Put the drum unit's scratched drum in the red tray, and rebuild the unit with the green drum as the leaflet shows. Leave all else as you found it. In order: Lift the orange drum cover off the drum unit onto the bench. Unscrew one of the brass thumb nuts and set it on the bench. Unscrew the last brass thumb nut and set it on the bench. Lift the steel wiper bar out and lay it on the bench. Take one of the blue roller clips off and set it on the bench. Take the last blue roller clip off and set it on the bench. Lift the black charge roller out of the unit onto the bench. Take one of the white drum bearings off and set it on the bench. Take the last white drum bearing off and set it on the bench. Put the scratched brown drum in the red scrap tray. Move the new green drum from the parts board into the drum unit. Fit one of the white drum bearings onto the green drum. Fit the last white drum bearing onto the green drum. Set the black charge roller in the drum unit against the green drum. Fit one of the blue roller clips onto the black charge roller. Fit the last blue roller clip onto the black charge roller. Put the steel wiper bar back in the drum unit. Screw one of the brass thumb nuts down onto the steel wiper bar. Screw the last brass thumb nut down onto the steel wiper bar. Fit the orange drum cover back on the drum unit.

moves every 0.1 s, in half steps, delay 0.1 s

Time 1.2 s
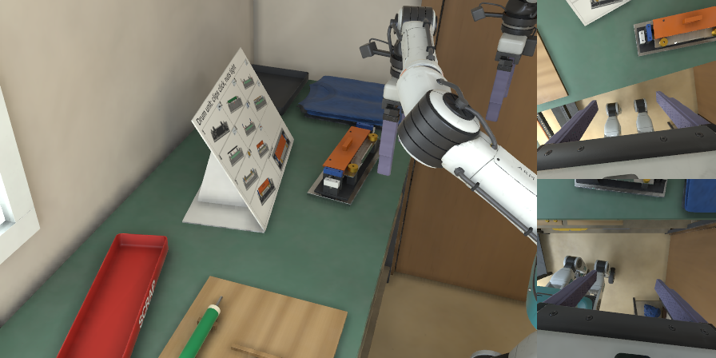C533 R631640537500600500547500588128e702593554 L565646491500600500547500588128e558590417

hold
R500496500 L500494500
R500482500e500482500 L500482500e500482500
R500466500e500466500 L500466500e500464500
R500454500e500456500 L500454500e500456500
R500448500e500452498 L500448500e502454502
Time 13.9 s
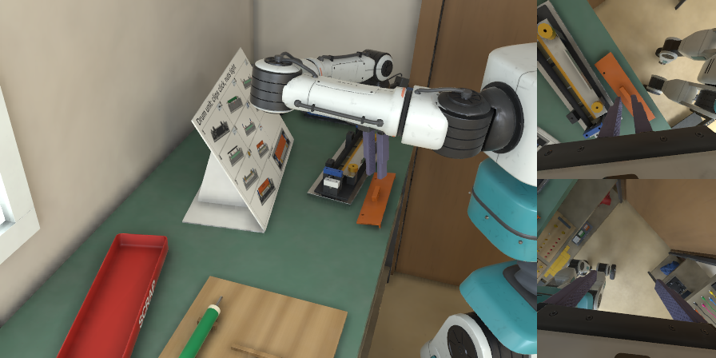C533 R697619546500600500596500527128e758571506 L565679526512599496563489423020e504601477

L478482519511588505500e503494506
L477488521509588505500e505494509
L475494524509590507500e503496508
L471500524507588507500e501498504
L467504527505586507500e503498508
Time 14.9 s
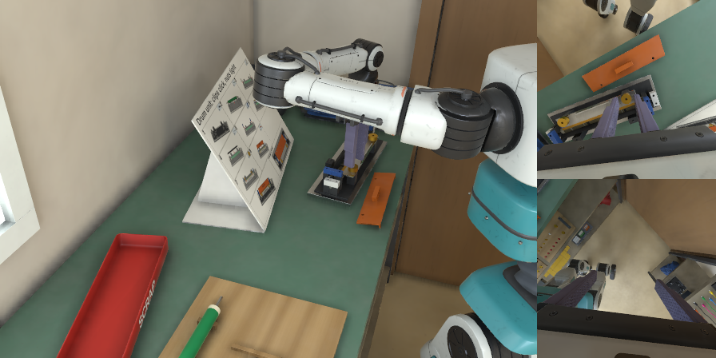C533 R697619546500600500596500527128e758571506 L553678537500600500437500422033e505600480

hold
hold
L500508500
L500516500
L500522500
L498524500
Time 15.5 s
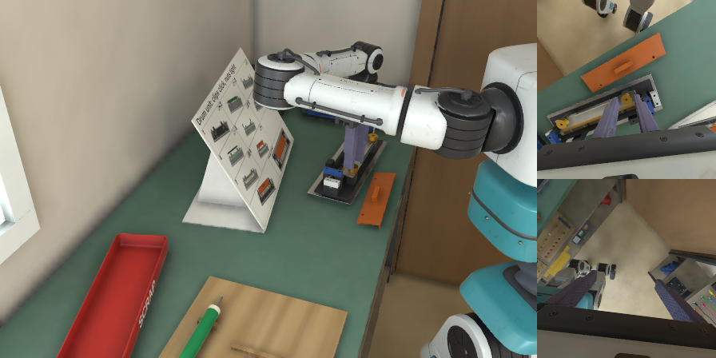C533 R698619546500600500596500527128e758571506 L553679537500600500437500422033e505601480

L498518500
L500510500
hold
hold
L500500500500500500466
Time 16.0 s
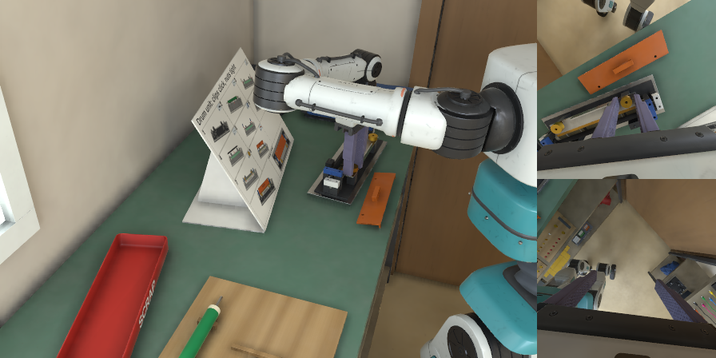C533 R697619546500600500596500527128e758571506 L553683537500600500437500422033e506602480

hold
hold
hold
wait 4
L500500500500456500500
L500500500500412500500e503496504
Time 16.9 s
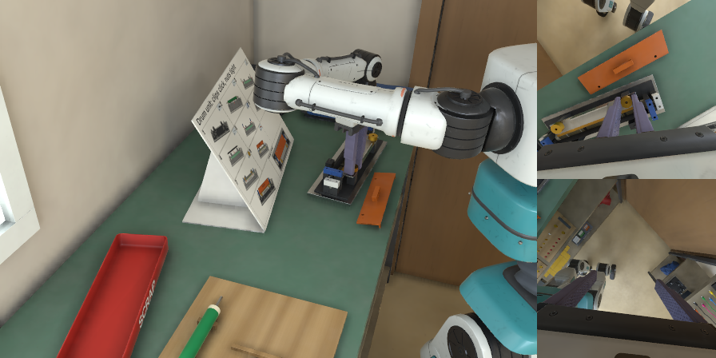C533 R697619546500600500596500527128e758571506 L553683537500600500437500422023e506602480

L500500500500394500500
L500500500500394500500
L500500500500394500500
L500500500500394500500e500498500
L500500500500394500500
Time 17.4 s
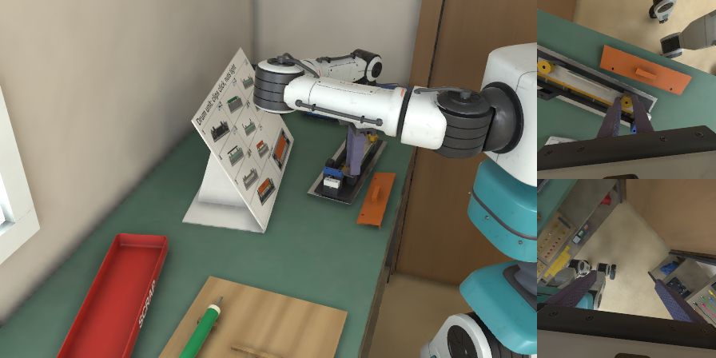C533 R697619546500600500596500527128e758571506 L553683537500600500523500403023e506603480

L500500502500396500500
L500500502500396500500
L500500502500394500500e500500500
L500500502500394500500
L498500502500394500500
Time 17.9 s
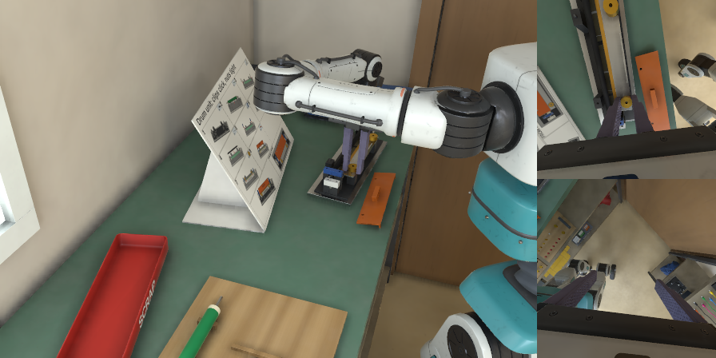C533 R697619546500600500596500527128e758571506 L553683537500600500594500466023e506603480

L498500502500394500500e500498498
L498500502500394500500
L498500502500394500500
L498500502500394500500e500500500
L498500502500394502500
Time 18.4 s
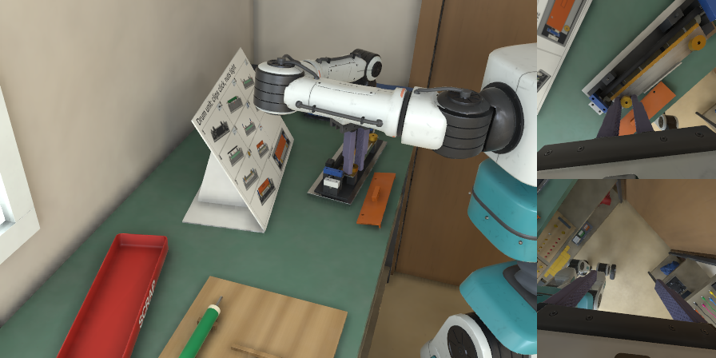C533 R698619546500600500596500527128e758571506 L553683537500600499580500560023e506604480

L498500502500394502500
Re500500498 L498500500502394500500e500498498
L498500500502394500500
L498500500500394500500
L498500500500402500512
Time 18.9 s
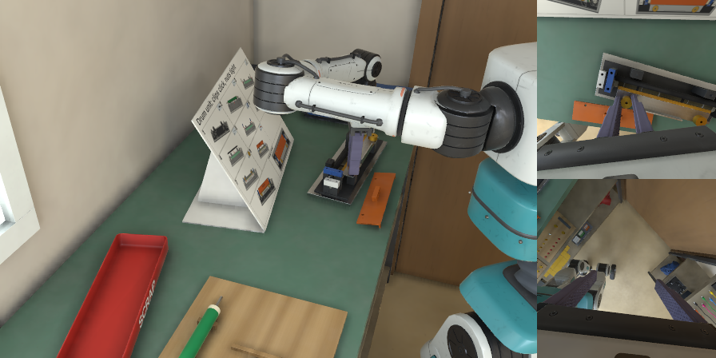C533 R698619546500600500596500527128e758571506 L553683537500600500493500600022e505603480

L498500500500434500500
L498500500500468500500
L498500500500488500500
hold
L502500500
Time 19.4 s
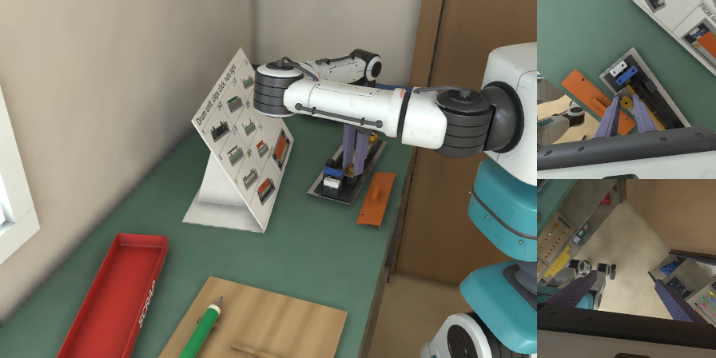C533 R698619546500600500596500527128e758571506 L553683537500600500444500583034e505604480

hold
hold
hold
L500500500500546500500e498494502
L500500500500590500500
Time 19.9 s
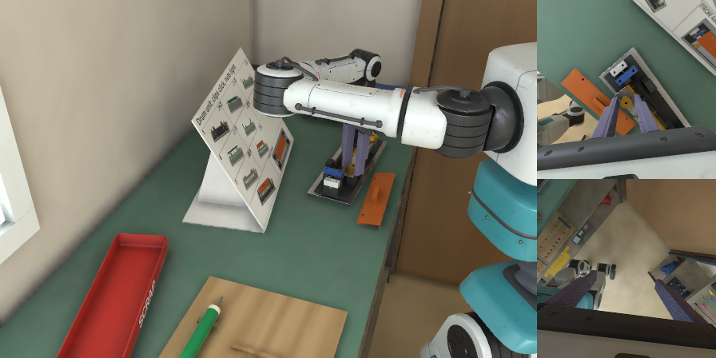C533 R697619546500600500596500527128e758571506 L553683537500600500447500585034e505604480

L500500500500606500500
Re500500498 L500500500500608500500e500496502
L500500500500610500500
L500500500500610500500
L500500500500608500500
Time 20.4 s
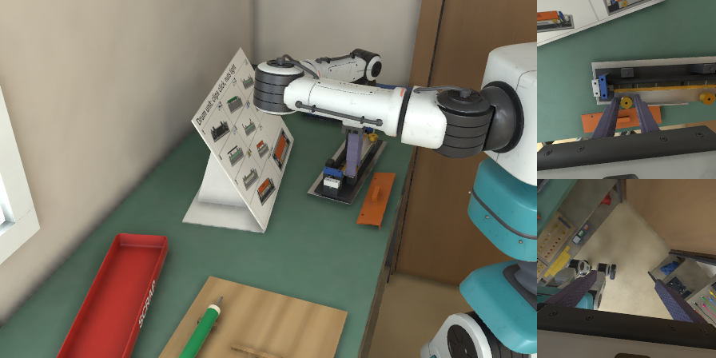C533 R697619546500600500596500527128e758571506 L553683537500600500543500590034e505603480

L500500500500608500500e502494500
L500500500500608500500
L500500500500608500500
L500500500500608500500e500494500
L498500500500608500500
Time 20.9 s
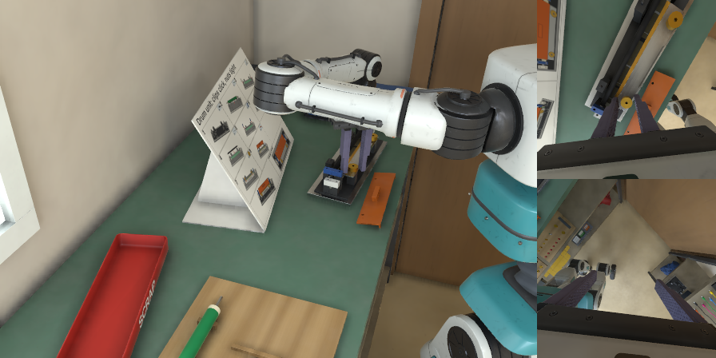C533 R697619546500600500596500527128e758571506 L553683537500600500599500510034e506603480

L500498500500608500500
L500500500500608500500
L500500500500608500500e500496500
L500500500500608500500
L500500500500608500500
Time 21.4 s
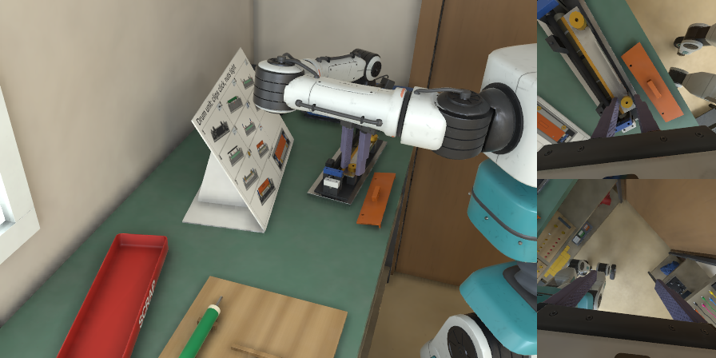C533 R697619546500600500596500527128e758571506 L553683537500600500561500421034e506603480

L500502500500608500500e500498500
L500500500500608500500
L500498500500608500500
L500500500502608500500e500494498
L498502500502608500500
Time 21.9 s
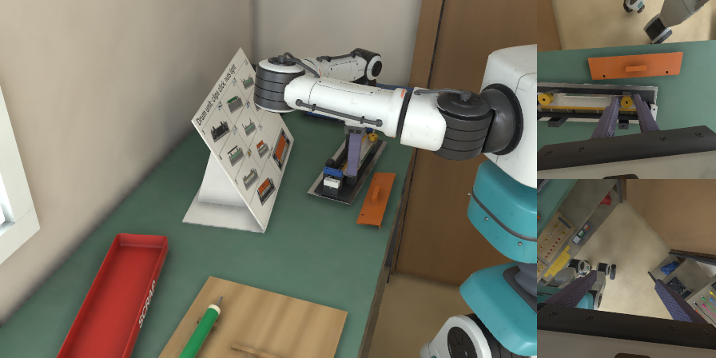C533 R698619546500600500596500527128e758571506 L553683537500600500465500406034e506602480

L500500500500610500500
L500500500500610500500
L500500500500608500500e500498500
L500500500500608500500
L500500500500608500500
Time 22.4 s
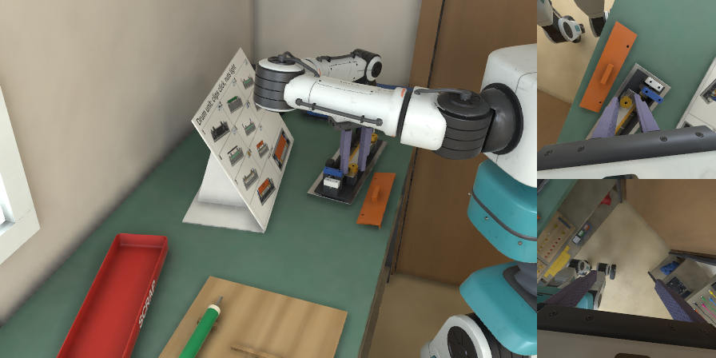C533 R697619546500600500596500527128e758571506 L553683537500600500402500481034e506602480

L500500500500602500466e500498500
L500500500500568500500
hold
L500500500500466500500
L498500502500416500500
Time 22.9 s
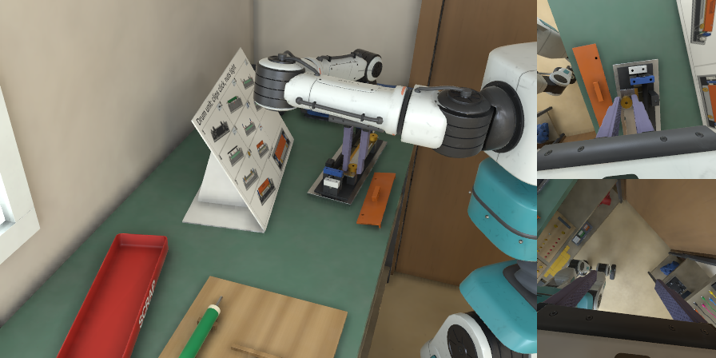C533 R698619546500600500596500527128e758571506 L553683537500600500407500538023e506602480

L498500502500394500500e500500500
L498500500500392500500
L498500500500392502500
L498500500500392502500e500496500
L500500500500392502500
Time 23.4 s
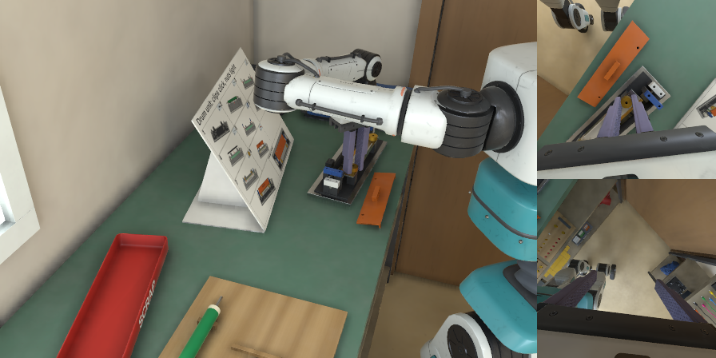C533 R697619546500600500596500527128e758571506 L553683537500600500417500444022e506603480

L500500500500390502500
L500500500500390500500
L500500500500392500500e500498500
L500500500500392500500
L500500500500392500500
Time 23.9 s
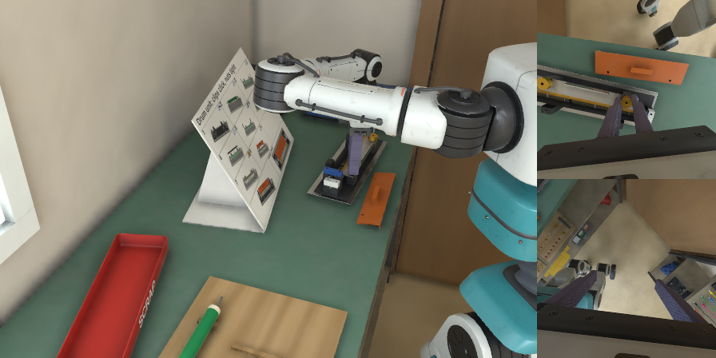C533 R698619546500600500596500527128e758571506 L553683537500600500504500400022e506602480

L500500500500392500500e500498500
L500500500500392500500
L500500500500392500500
L500500500500390500500
L500500502500390500500e502496502
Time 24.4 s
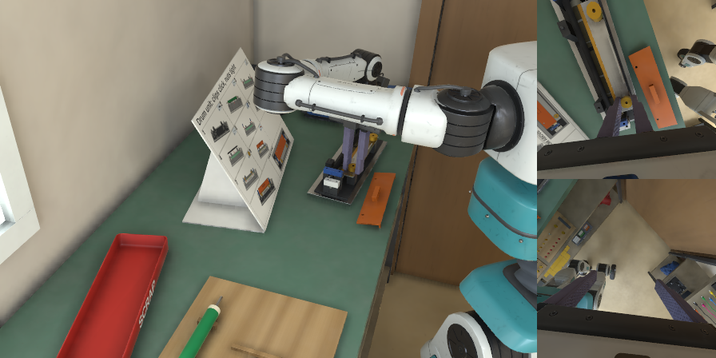C533 R697619546500600500596500527128e758570506 L553683537500600500582500442022e506603480

L498500502500392500500
L498500502500392500500
L498500502500392500500
L498500502500392500500e502500500
L498500502500390500500
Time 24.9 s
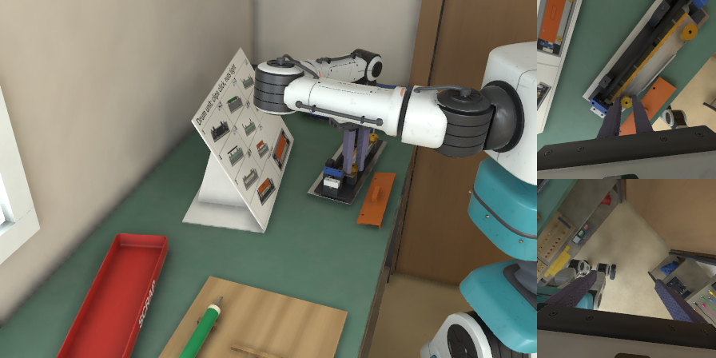C533 R698619546500600500596500527128e758570506 L553683537500600500588500548022e506603480

L498500502500390500500
L498500500500392500500e500500500
L498500500500392500500
L498500500500392500500
L498500500500392500500e498500500
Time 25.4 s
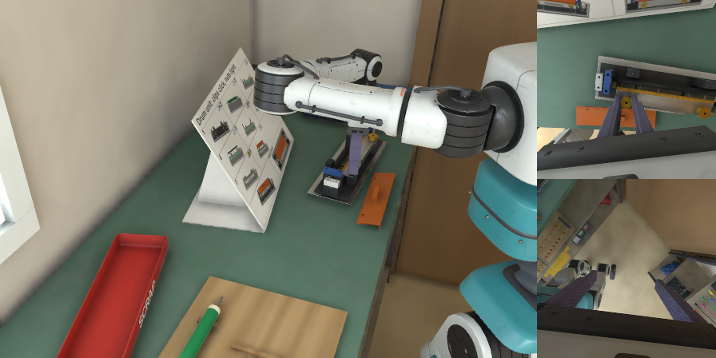C533 R698619546500600500596500527128e758570506 L553683537500600500504500600022e505603480

L498500500500398500512
L498500500500430500500
L498500500500466500500
hold
L498500500500498500500
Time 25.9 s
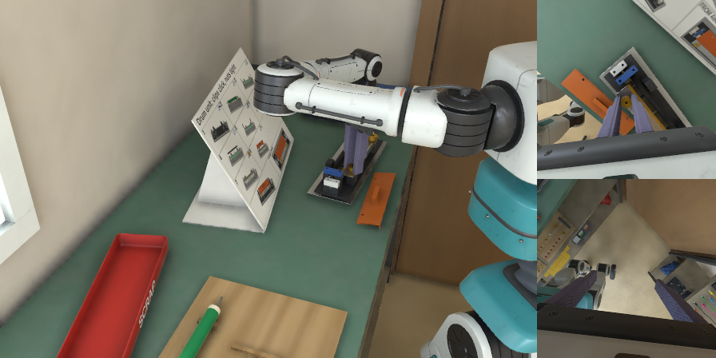C533 R698619546500600500596500527128e758570506 L553683537500600500444500583022e505604480

hold
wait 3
L500500500500546500500
Re500500498 L500500500500590500500e500494502
L500500500500606500500
L502498500500608500500
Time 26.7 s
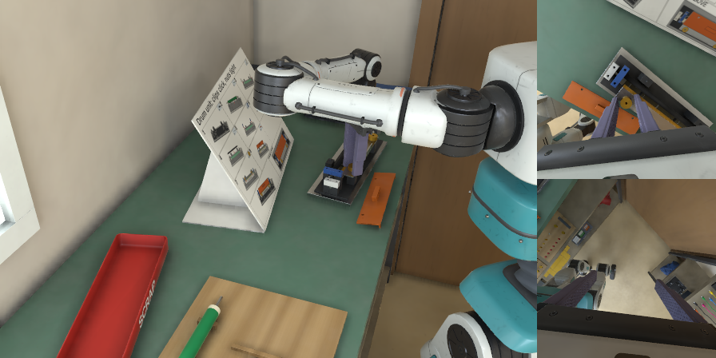C533 R697619546500600500596500527128e758570506 L553683537500600500464500593034e505604480

L500500500500610500500
Re500500498 L500500500500608500500e500494502
Re501506504 L500500500500608500500
L500500500500608500500
L500500500500608500500
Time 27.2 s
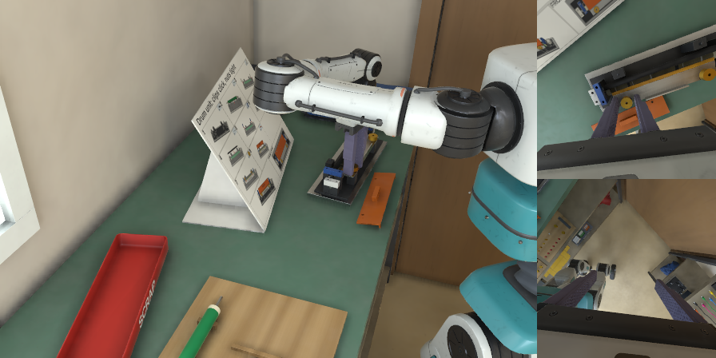C533 R697619546500600500596500527128e758571506 L553683537500600500568500573034e505603480

L498500500500608500500
L500500500500608500500e500496500
L500500500500608500500
L500500500500610502500
L500500500500610502500e503496504
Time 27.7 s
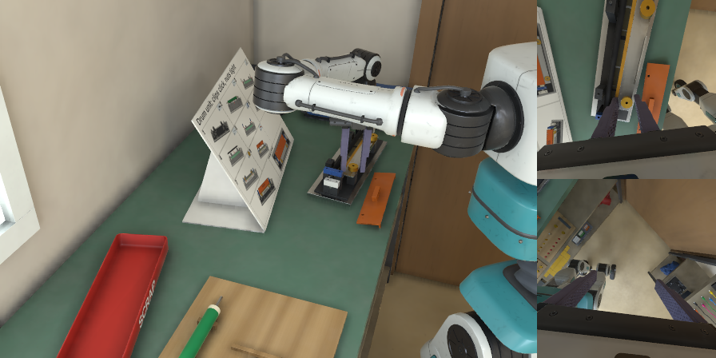C533 R697619546500600500596500527128e758571506 L553683537500600500598500481034e505603480

L500500500500608500500
L500500500500608500500
L500500500500608500500
L500500500500608500500e500496500
L500500500500608500500
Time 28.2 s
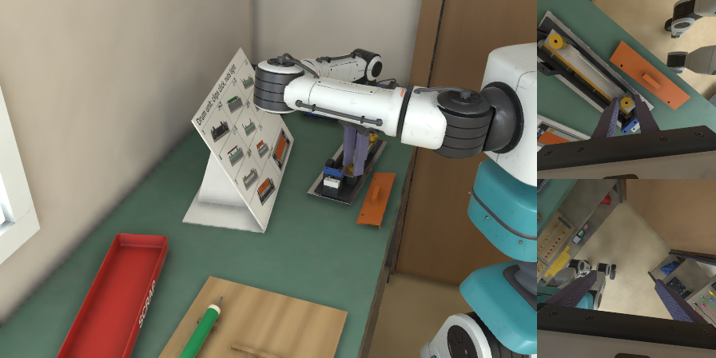C533 R697619546500600500596500527128e758571506 L553683537500600500534500406034e506603480

L500500500500608500500
L500500500500608500500e500498500
L498500500500608500500
L500500500500608500500
Re500500498 L500500500500608500500e500496500
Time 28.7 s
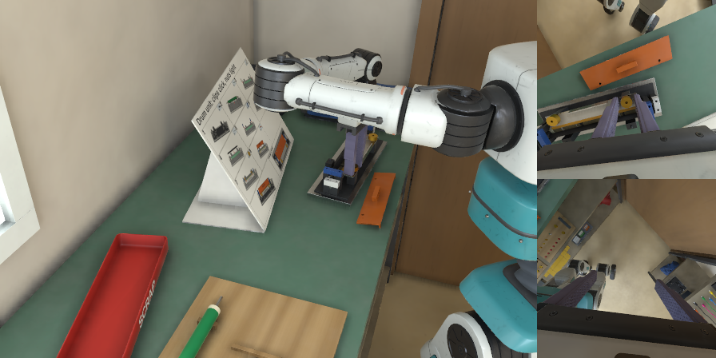C533 R697619546500600500596500527128e758571506 L553683537500600500438500421034e506602480

L500500500500608500500
L500500500500608500500
L500500500500608500500
Re500500498 L500500500500602500466e500494498
L500500500500570500500
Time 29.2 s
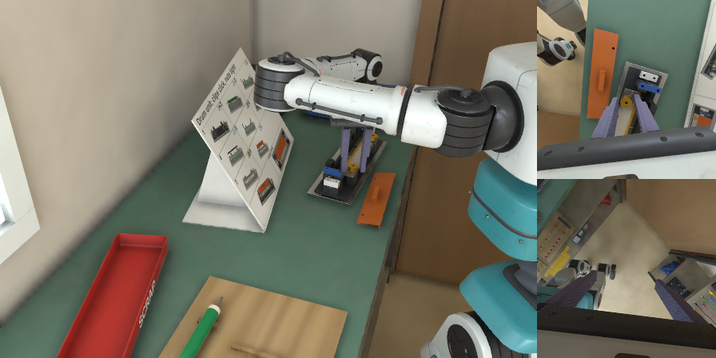C533 R697619546500600500596500527128e758571506 L553683537500600500400500501034e506602480

L500498500500526500500
L500500500500466498500
L500500500500416500500
L498500500500394500500
L498500500500392500500e500500500
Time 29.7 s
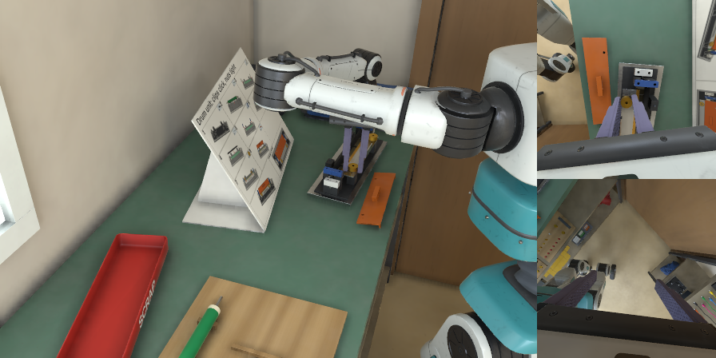C533 R698619546500600500596500527128e758571506 L553683537500600500401500512023e506602480

L498500500500392500500
L498500500500392500500e502496502
L498500500500390502500
L498500500500390502500
L498500500500392500500
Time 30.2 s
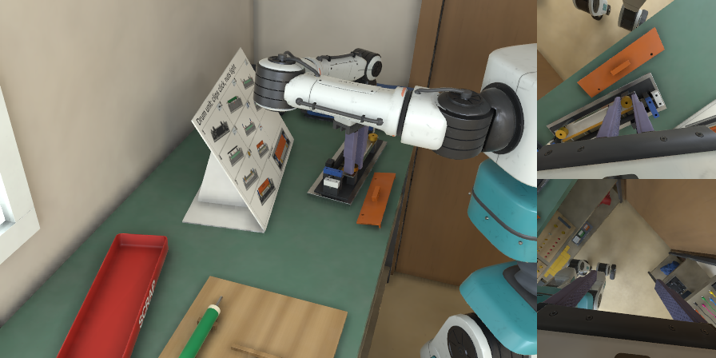C533 R698619546500600500596500527128e758571506 L553683537500600500438500422023e506602480

L498500500500392500500e500500500
L498500500500392500500
L498500500500392500500e500498500
L498500500500392500500
L498500500500392500500
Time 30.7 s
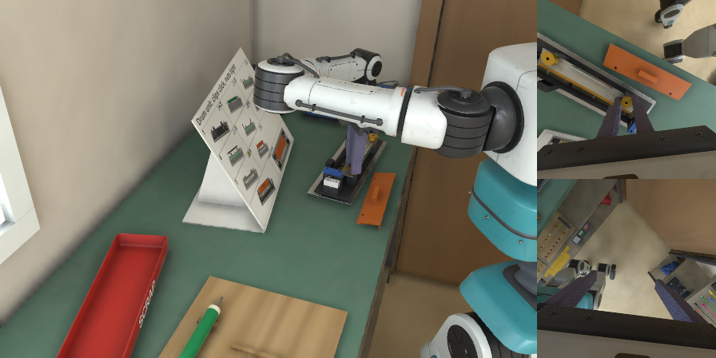C533 R698619546500600500596500527128e758571506 L553683537500600500534500406023e505602480

L498500500498390500500e503498504
L498500500498390500500
L498500500500392500500
L498500500500392500500
L498500500500392500500e502498502
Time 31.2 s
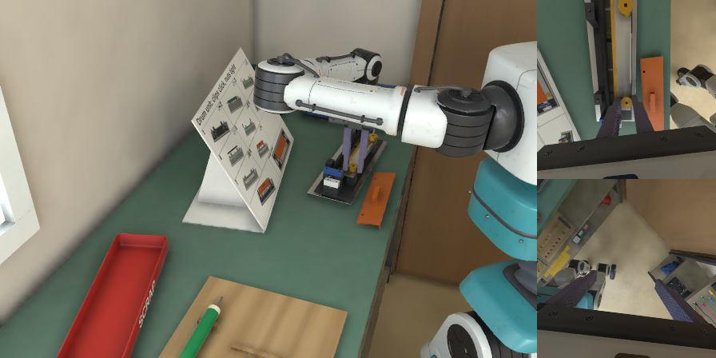C533 R698619546500600500596500527128e758570506 L553683537500600500598500480023e505603480

L498500500500392500500
L498500500500392500500
Re500500498 L498500500500392500500e500498502
L500500500500392500500
L500500500500390500500
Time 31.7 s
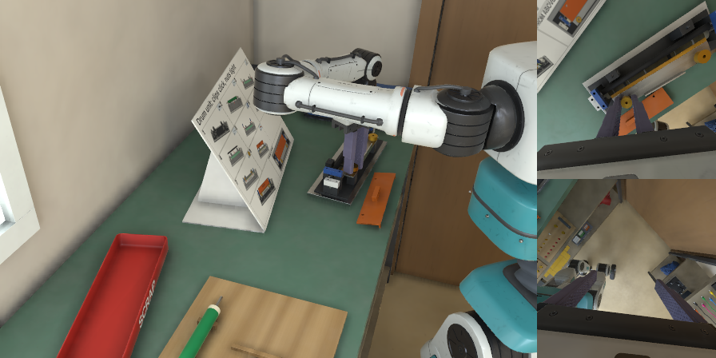C533 R698619546500600500596500527128e758570506 L553683537500600500569500573023e505603480

L498500500500390500500
Re500500498 L498500500500392500500e500498502
Re501506504 L498500500500392500500
L500500500500398500511
L500500500500432500500
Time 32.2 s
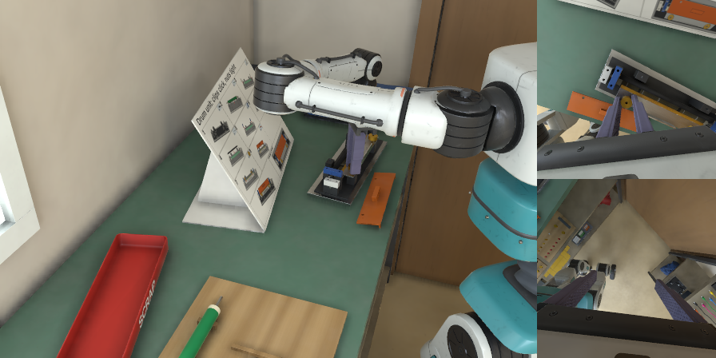C533 R698619546500600500596500527128e758571506 L553683537500600500474500597023e505603480

L498500500500468500500
L500500500500488500500
hold
hold
hold
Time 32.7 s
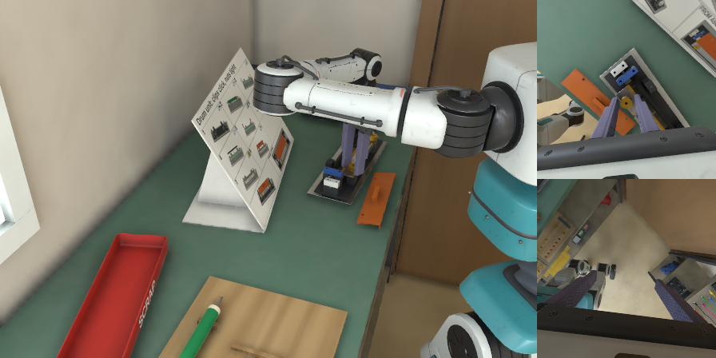C533 R697619546500600500596500527128e758571506 L553683537500600500443500582034e505604480

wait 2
L500500502500546500500
L500500502500592500500e502496502
L500500500500608500500
L500500500500608500500
L500502498500608500500e502498502
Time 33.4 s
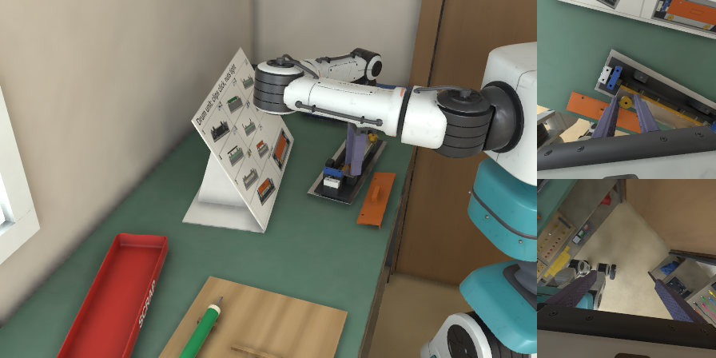C533 R697619546500600500596500527128e758571506 L553683537500600500494500600034e505603480

L500500500500608500500
L500500500500608500500
L500500500498608500500
L498500500500608500500e502494502
L500500500500608500500
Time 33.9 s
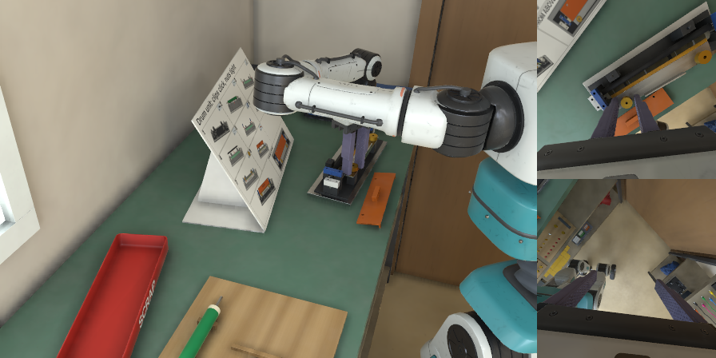C533 R697619546500600500596500527128e758571506 L553683537500600500582500558034e505604480

L500500500500608500500
L500500500500608500500
L498500500500608500500e502496502
L500500500500608500500
L500500500500608500500
